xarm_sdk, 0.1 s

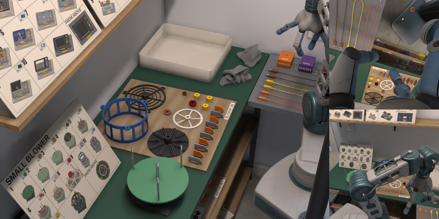R 332 -263 1187, 0 0 -100, 0 100 0, 38, tips 0 -28 157, 124 0 138, 0 28 157, -124 0 138. Base. Camera -517 1124 2218, 58 -49 -64, -66 -75 -2
arm.set_servo_cartesian([332.4, -262.9, 1187.1, 180.0, 0.0, -180.0])
arm.set_gripper_position(199)
arm.move_thumb(0.0, -28.2, 157.4)
arm.move_index(124.2, 0.0, 138.0)
arm.move_middle(0.0, 28.4, 157.1)
arm.move_ring(-123.8, 0.0, 138.0)
base.move(0.0, 0.0, 0.0)

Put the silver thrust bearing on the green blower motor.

arm.set_servo_cartesian([332.4, -262.7, 1187.2, 180.0, 0.0, -180.0])
arm.move_thumb(0.0, -28.2, 157.8)
arm.move_index(124.4, 0.0, 137.6)
arm.move_middle(0.0, 28.8, 157.2)
arm.move_ring(-124.4, 0.0, 137.6)
base.move(23.2, 1.2, 6.7)
